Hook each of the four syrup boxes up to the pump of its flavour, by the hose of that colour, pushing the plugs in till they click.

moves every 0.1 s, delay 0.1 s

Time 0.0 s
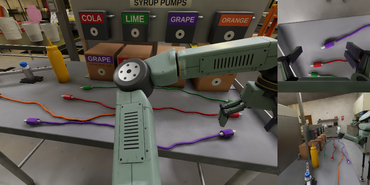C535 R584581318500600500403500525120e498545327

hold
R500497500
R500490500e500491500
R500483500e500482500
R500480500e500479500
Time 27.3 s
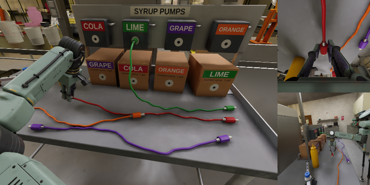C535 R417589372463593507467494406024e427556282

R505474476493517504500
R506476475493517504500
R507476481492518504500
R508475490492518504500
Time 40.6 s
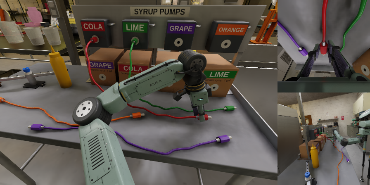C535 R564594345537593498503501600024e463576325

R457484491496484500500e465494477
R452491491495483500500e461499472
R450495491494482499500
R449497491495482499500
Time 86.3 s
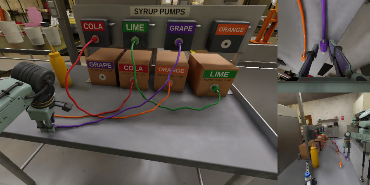C535 R412600335469594516511521403032e417564239

R500504501
hold
hold
R500500500500499500468
hold
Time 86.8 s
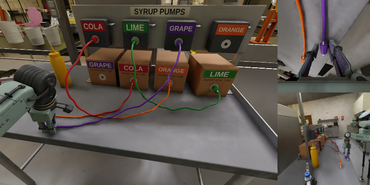C535 R412601336469594516511521403032e417565239

R500500500500500500500
hold
hold
hold
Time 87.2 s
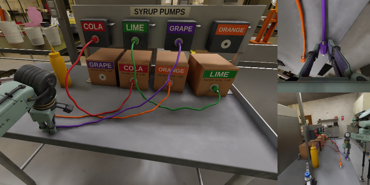C535 R412601335469594516512521403024e417565239

hold
hold
hold
hold
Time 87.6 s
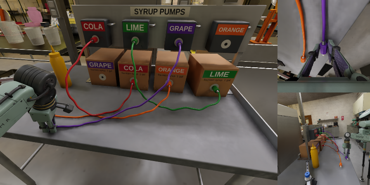C535 R412601335469594516512521403024e417565239

R500493499
R502485497500501500500
R509477492498506500500
R518472489496511500500e504484494
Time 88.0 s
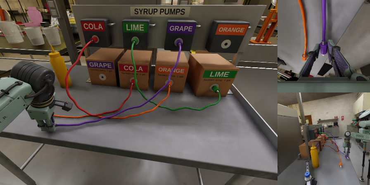C535 R413597335469594517510521403023e417564239

R530476487495515500500e509471490
R538484486494517500500e509473491
R543489487494518500500e506484497
R545492489494518500500e503491503
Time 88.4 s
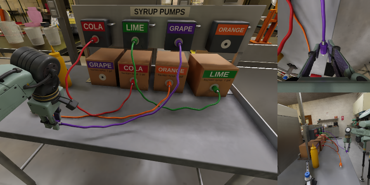C535 R426588329472595516488513402023e420554235

R546492491493519501500e502491509
R545491493493519502500e502490514
R546489497494519502500e504487519
R543487502494518502500e504488526
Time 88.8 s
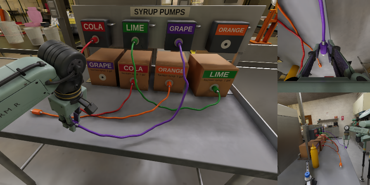C535 R446584325473595515460503408023e421550238

R538483512494518502500e503492537
R530480522495519502500e504497547
R512482533495518503500e505499544
R496485540495518504500e506498538
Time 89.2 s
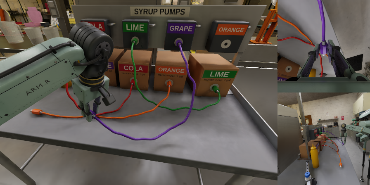C535 R460576332474595514437494423023e423546253

R486491542496518505500e506500530
R481498542497519505500e505503525
R481507541498519505500e503507522
R483514541498518505500e502510521
